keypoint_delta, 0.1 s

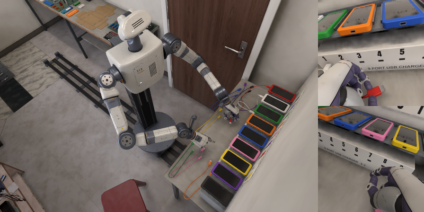R 167 1237 529, 25 91 34, 81 0 -59, 0, tips 33 78 94, 29 110 122, 5 40 64, -10 38 58, -22 37 55. L 368 1275 671, -11 92 -36, -95 0 30, 5, tips 18 -32 106, 18 -60 108, 7 -45 64, -10 -42 57, -22 -41 52. Base. Camera 2104, -9 84 54, 99 10 0

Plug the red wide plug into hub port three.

R500500500t500500500i500500500m500500500r500500500l500500501 L500494509519499492511499501t500499499i501504498m500500501r500500499l501500500 B500500500
